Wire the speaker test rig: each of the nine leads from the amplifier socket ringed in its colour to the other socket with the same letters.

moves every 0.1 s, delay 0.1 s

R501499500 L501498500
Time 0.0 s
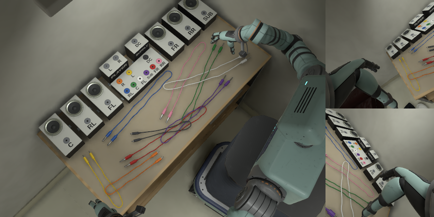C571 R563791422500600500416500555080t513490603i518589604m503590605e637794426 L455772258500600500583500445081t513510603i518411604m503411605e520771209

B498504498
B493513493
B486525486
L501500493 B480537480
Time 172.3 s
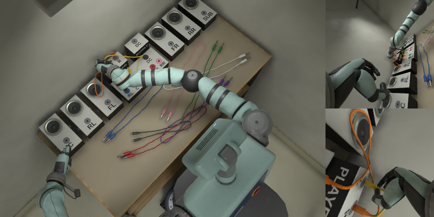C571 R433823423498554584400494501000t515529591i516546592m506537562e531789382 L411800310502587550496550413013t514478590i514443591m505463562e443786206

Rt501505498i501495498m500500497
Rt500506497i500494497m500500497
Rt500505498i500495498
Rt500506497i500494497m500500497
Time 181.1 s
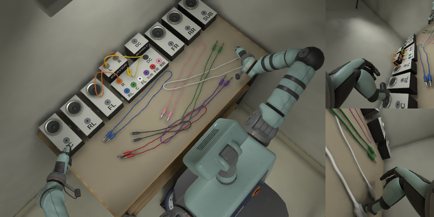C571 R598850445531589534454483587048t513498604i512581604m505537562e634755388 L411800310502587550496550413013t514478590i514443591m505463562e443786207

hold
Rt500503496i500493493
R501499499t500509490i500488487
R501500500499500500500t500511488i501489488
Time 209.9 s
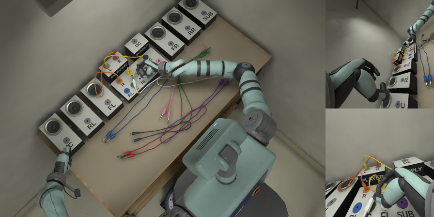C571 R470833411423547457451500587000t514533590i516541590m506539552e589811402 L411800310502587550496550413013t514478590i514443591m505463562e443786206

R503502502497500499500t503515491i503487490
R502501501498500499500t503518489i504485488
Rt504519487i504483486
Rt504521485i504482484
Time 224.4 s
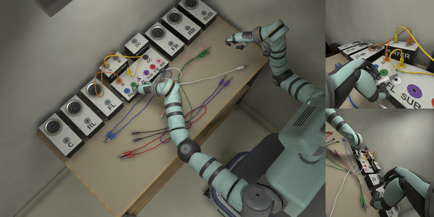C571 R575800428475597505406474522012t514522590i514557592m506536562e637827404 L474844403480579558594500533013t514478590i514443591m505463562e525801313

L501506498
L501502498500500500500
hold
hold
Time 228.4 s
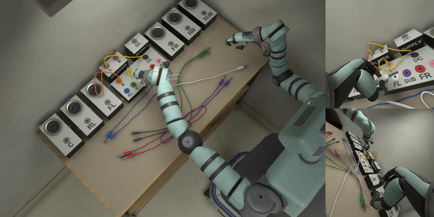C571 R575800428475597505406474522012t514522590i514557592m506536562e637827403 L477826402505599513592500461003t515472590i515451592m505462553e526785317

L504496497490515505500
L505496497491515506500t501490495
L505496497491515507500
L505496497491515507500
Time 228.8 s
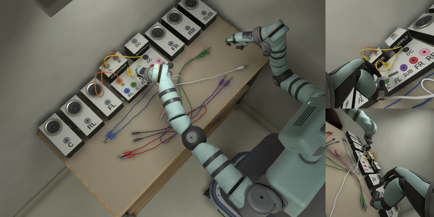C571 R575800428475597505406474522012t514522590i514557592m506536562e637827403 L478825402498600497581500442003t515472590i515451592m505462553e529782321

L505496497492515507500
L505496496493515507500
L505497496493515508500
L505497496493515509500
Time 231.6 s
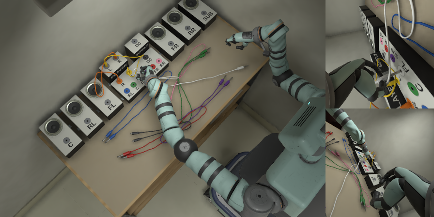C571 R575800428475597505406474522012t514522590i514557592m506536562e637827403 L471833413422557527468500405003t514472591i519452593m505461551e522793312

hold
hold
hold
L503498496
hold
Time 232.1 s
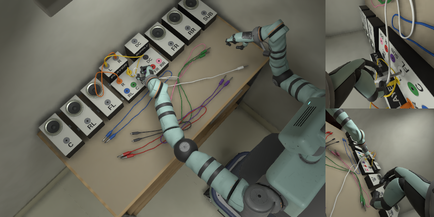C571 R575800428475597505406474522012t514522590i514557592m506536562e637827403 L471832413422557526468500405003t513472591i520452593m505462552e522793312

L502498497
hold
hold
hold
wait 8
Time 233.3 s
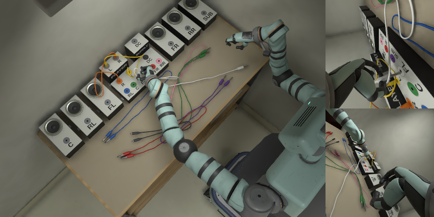C571 R575800428475597505406474522012t514522590i514557592m506536562e637827403 L471832412422557526468500405003t513472591i520452593m505462552e522793311

hold
hold
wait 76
L502498498503500502500
L502499499507500504500
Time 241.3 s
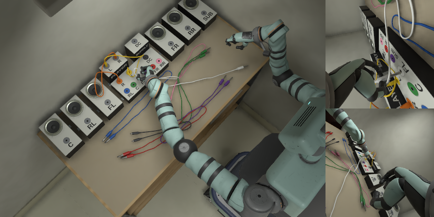C571 R575800428475597505406474522012t514522590i514557592m506536562e637827403 L471832412422557526468500405003t513472591i520452593m505462552e522793311

L502501499511500506500
L502501500513501507500
L502501501512501507500t503486492i498513491
L501501500509500505500t504484491i499515490
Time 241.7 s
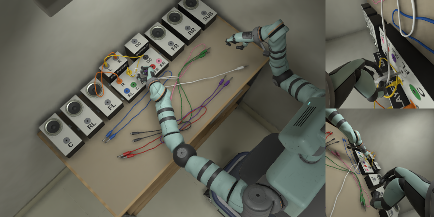C571 R575800428475597505406474522012t514522590i514557592m506536562e637827403 L471833413418547534467511406003t513472591i520452593m505462552e521801308

L500500498505499503500t504481489i500517487
Lt503485493i502514491
Lt502488494i503512493
hold
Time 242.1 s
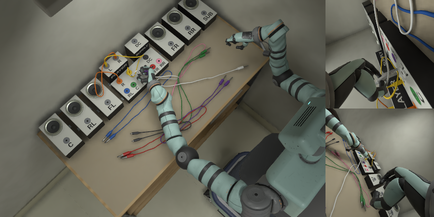C571 R575800428475597505406474522012t514522590i514557592m506536562e637827403 L471833414416539537467517407003t514472591i515452592m505462552e524807307

hold
hold
hold
L501498499
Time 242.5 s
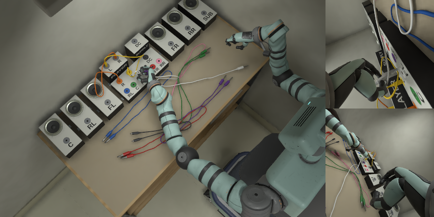C571 R575800428475597505406474522012t514522590i514557592m506536562e637827403 L471833414416539537467517407003t514472591i515452593m505462552e524808307

hold
hold
hold
hold
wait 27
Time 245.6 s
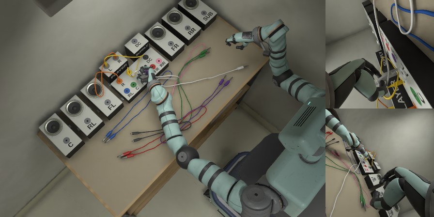C571 R575800428475597505406474522012t514522590i514557592m506536562e637827403 L471833414416539537467517407003t515472591i515452593m505462552e524807308

hold
hold
hold
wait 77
L502498497496500503500
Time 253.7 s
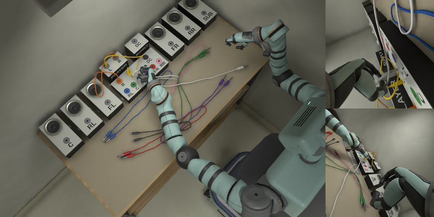C571 R575800428475597505406474522012t514522590i514557592m506536562e637827403 L471833414416539537467517407003t515472591i515452593m505462552e524807308

L502498496492500506500
L503498495490500507500
L503498495490500507500
hold
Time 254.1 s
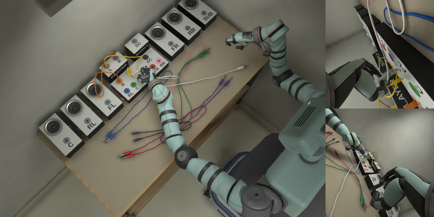C571 R575800428475597505406474522012t514522590i514557592m506536562e637827403 L471833413413536533466503406003t515472591i515452593m505462552e523805307

L501498498498500501500
hold
hold
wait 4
L501500498
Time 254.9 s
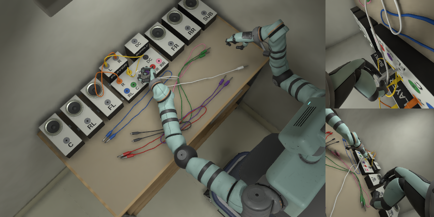C571 R575800428475597505406474522012t514522590i514557592m506536562e637827403 L471833413412535532466499406003t515472591i515452593m505462552e522804308

L501502498
L501503498
L501503498
hold
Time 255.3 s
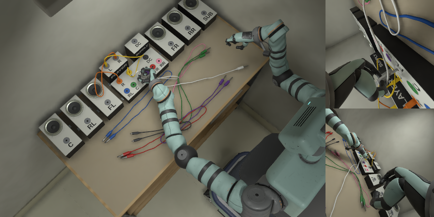C571 R575800428475597505406474522012t514522590i514557592m506536562e637827403 L471834413412535532466499406003t515472591i515452593m505462552e523804308

L502500498
hold
hold
hold
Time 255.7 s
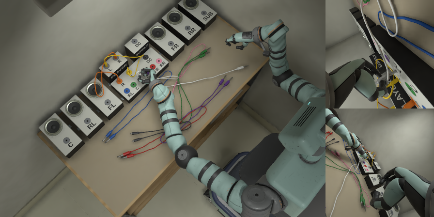C571 R575800428475597505406474522012t514522590i514557592m506536562e637827403 L471835413412535532466499406003t515472591i515452593m505462552e523805308

hold
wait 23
L502501499t502486493i503514492
L503505499t502484491i503516489
L502507498
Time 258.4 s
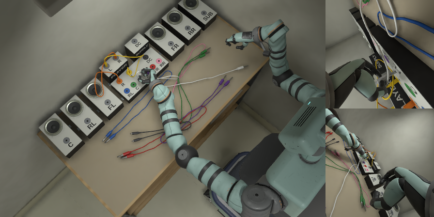C571 R575800428475597505406474522012t514522590i514557592m506536562e637827403 L472836413412535532466499406003t514472591i515452593m505462552e524805308

L502509498t503480488i504519486
L502511498t504478485i505521483
L501514498t506475483i505524480
L501514499t508473479i507526476
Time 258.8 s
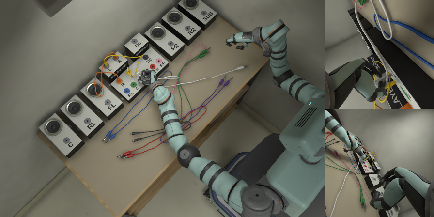C571 R576800428475597506406474522012t514522590i514557592m506536562e637827403 L472839413412535532466499406003t511472591i515451593m505462552e525807309

L502511499t509471476i508528472
L503506498t509469474i508528471
hold
hold
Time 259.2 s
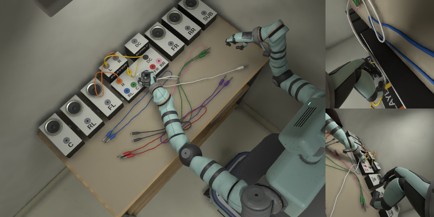C571 R575800428475597505406474522012t514522590i514557592m506536562e637827403 L471843413412535532466499406002t511471591i515451594m505462552e527808311

hold
L504504499
L504506499
L504506499t509469473i508529470
hold
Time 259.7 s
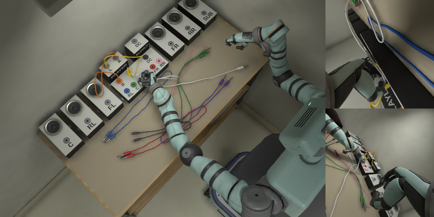C571 R575800428475597506406474522012t514522590i514557592m506536562e637827403 L471844412412535532466499406002t511471591i515451594m505462552e528809311

hold
hold
L503500499
L503499499
L503498499
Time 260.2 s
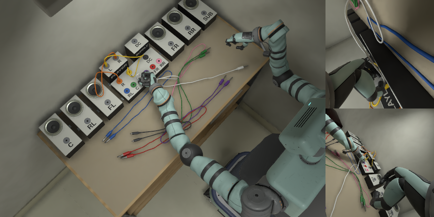C571 R575800428475597506406474522012t514522590i514557592m506536562e637827403 L471844412412535532466499406002t511470591i515451594m505462552e528809311

hold
hold
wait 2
L502498498
hold
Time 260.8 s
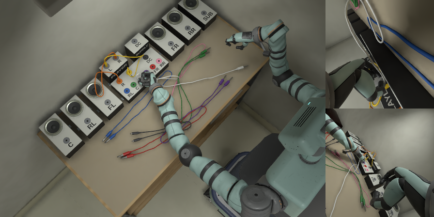C571 R575800428475597505406474522012t514522590i514557592m506536562e637827403 L471844412412535532466499406002t511470591i515451594m505462552e527809310

hold
hold
L501498498
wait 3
Lt509471474i508529472
Lt507478483i506524480m500501503
Lt504493494i501508493m500502506
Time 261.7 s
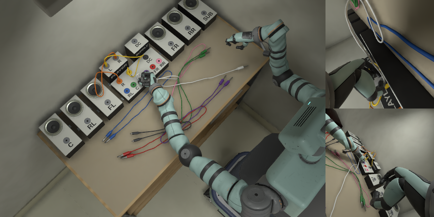C571 R575800428475597505406474522012t514522590i514557592m506536562e637827403 L471844412412535532466499406002t512470591i515451594m505462553e527809310

L502498498t503505499i500496497m500503508
Lt503506500i500494498m500501504
Lt503506500i500494499m500500502
Li499496500m500500502
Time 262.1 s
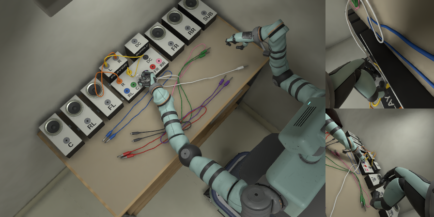C571 R575800428475597505406474522012t514522590i514557592m506536562e637827403 L471844412412535532466499406006t514474590i515447591m505464559e527809310

Lt502503500i500499500m500499503
hold
hold
hold
L502495499
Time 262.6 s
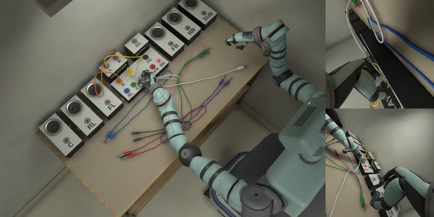C571 R575800428475597505406474522012t514522590i514557592m506536562e637827403 L471844412412535532466499406011t515477590i515445591m505463562e527809310

L502492499t500500501
L501489498
L501486498
L501485498t499499500
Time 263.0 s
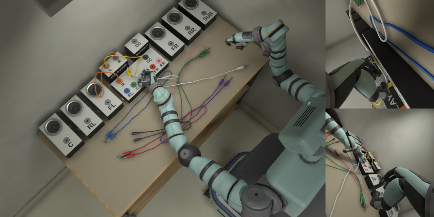C571 R575800428475597505406474522012t514522590i514557592m506536562e637827403 L471841413412535532466499406011t515478591i515445591m505463562e526808309

L500485498
L500487499t499498499
L501490498
Lt500499500
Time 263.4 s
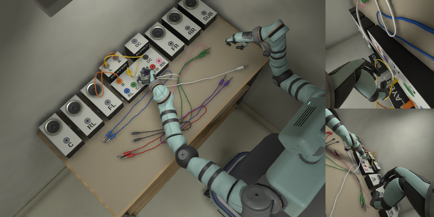C571 R575800428475597505406474522012t514522590i514557592m506536562e637827403 L471836413412535532466499406010t515477591i515445591m505463562e524805308

L501498498
hold
hold
L502498499t500502500i499498500
L503498499
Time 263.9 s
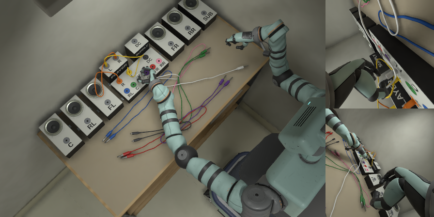C571 R575800428475597505406474522012t514522590i514557592m506536562e637827403 L471835413412535532466499406009t514476591i515445591m505463562e523805308

hold
hold
hold
L501501498t500495500i500505500
L500503498
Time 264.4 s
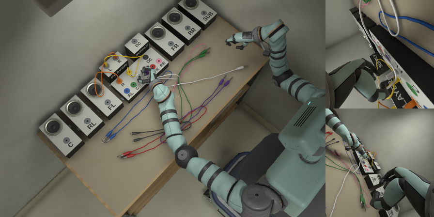C571 R575800428475597505406474522012t514522590i514557592m506536562e637827403 L472835413412535532466499406012t514477591i514443591m505463562e523805308

L500503498
L500503498i500505500
Li500505500
Lt500499500
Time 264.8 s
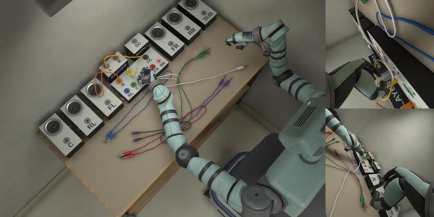C571 R575800428475597505406474522012t514522590i514557592m506536562e637827403 L471837413412535532466499406005t514473591i515448592m505463562e524806309

Lt500498500i500505500
Lt500497500i500505500
Lt500496500i500505500
Lt500496500i500505500
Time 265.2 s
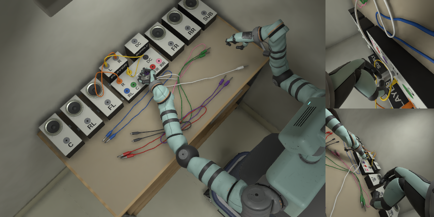C571 R575800428475597505406474522012t514522590i514557592m506536562e637827403 L471837413412535532466499406000t514471591i515453592m505463562e524806309

Lt501498498i501502498
Lt501497497i501503497m500500498
Lt501495497i501506496m500500497
Lt501494498
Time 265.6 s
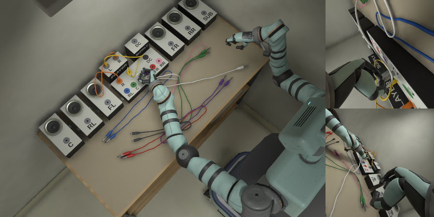C571 R575800428475597505406474522012t514522590i514557592m506536562e637827403 L471837413412535532466499406000t515470591i516455592m505463562e524806309

Li501507497m500500497
Lt501492497m500500497
Lt501492496i502508495
Lt501494497i502506497
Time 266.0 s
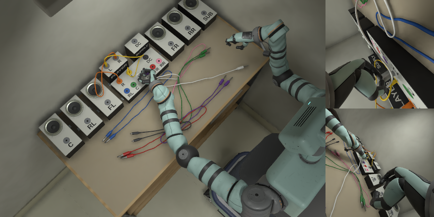C571 R575800428475597505406474522012t514522590i514557592m506536562e637827403 L471837413412535532466499406000t515470591i516456592m505463558e524806309

Lt500498499i500502499m500500501
Lt500501500i500499500
Lt500502500
Lt500503500i499498500
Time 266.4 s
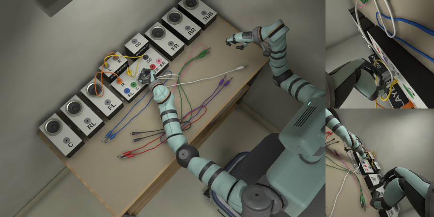C571 R575800428475597505406474522012t514522590i514557592m506536562e637827403 L471837413412535532466499406000t514470591i516455593m505463558e524806309

Lt500503500i499497500
Lt500506500i499492499m500500501
Lt500504499i499492499m500500502
L501498498t500501500m500501503
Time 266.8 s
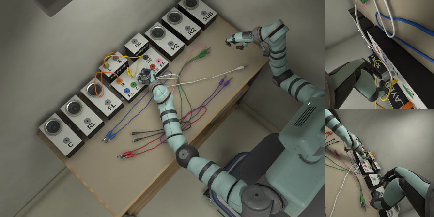C571 R575800428475597505406474522012t514522590i514557592m506536562e637827403 L471837413412535532466499406004t514474591i515452592m505463558e524806309

Li500498500
Lm500500502
Lt500499500
hold
L499498498m500500501
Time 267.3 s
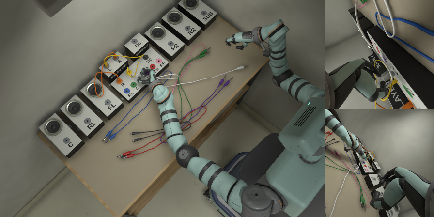C571 R575800428475597505406474522012t514522590i514557592m506536562e637827403 L471837413412535532466499406007t514475591i515447592m505464562e524806309

L497498499
hold
hold
hold
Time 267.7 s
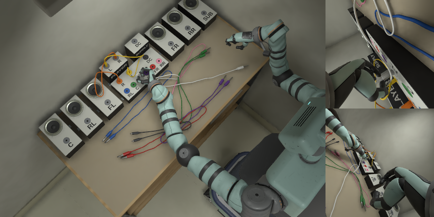C571 R575800428475597505406474522012t514522590i514557592m506536562e637827403 L470837413412535532466499406007t514474591i515447592m505464562e525805310

Lt500496500i500505500
hold
L501498498i500505500
Lt500497500i500505500
Li500505500
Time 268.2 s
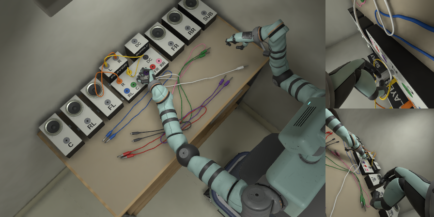C571 R575800428475597505406474522012t514522590i514557592m506536562e637827403 L470837413412535532466499406001t514471591i515451592m505464562e525805310

Lt500503500i501505500
Lt500500499i500501499
Lt501496497i501504497m500500499
Lt501490495i501507495m500500497
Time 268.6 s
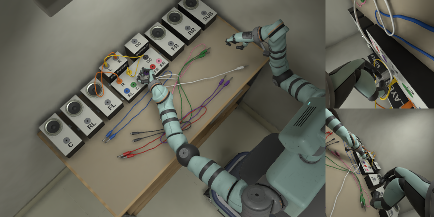C571 R575800428475597505406474522012t514522590i514557592m506536562e637827403 L470837413412535532466499406000t514472591i516454592m505464562e525805310

Lt501489494i502509494
Lt501489495i502509495m500500497
Li502509495m500500497
hold
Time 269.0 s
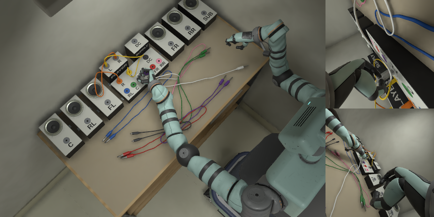C571 R575800428475597505406474522012t514522590i514557592m506536562e637827403 L470837413412535532466499406000t515469590i516456591m506464559e525805310

Lm500500497
Li502510495
L501499498t502484490i503515490m500500497
L502501498t504478485i505519484
L502504498t504478484i505520483
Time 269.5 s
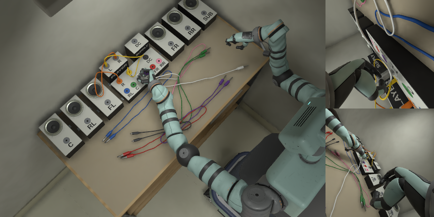C571 R575800428475597505406474522012t514522590i514557592m506536562e637827403 L470837413412535532466499406000t514469590i516456591m506463556e525805310

L502507498t504478484m500499498
L503509499
L503510499t504478484
L503511499
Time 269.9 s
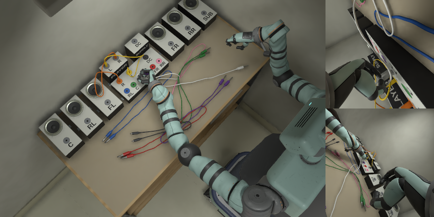C571 R576800427475597506406474522012t514522590i514557592m506536562e637827403 L470838413412535532466499406000t514468590i516456591m506463553e526805311

hold
hold
L503508499t504480486i505519485m500500501
L503505499t502491494i502508493m500501504
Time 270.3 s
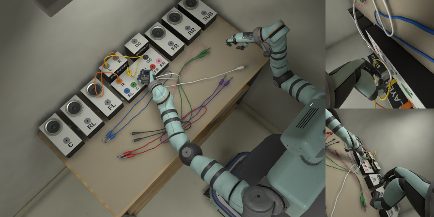C571 R576800427475597506406474522012t514522590i514557592m506536562e637827403 L470838413412535532466500406000t514468590i516456592m506462553e527805311

L503502499500500500500t501504500i500493499m500499506
L503499499t500510500i498488500m500501508
Lt500511500i498486500
Lt501510501
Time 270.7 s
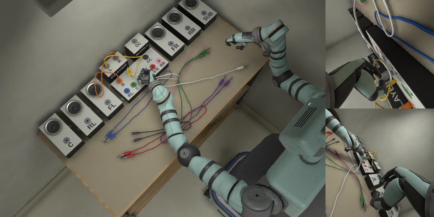C571 R575800428475597505406474522012t514522590i514557592m506536562e637827403 L471838413412535532466500406002t514471590i516451590m506463558e525806310

Lt502507500i500497500
L502496497t500501500
Lt500498500
L501498498
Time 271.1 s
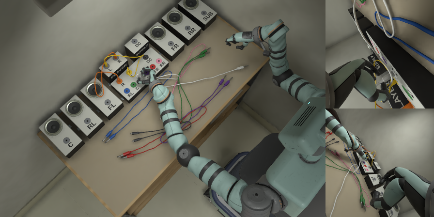C571 R575800428475597505406474522012t514522590i514557592m506536562e637827403 L471838413412535532466499406016t515481590i514442591m506464562e525806309

Lt500498500
hold
L501498498
L501496498
L503494497
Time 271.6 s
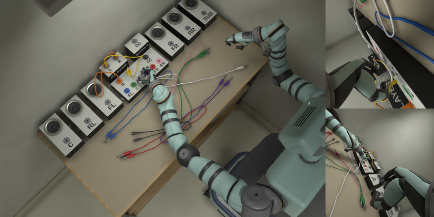C571 R575800428475597505406474522012t514522590i514557592m506536562e637827403 L471838413412535532466499406013t514478590i515443591m506464562e525806309

L506491496
L511489494
L517488493
L524488494499499497500
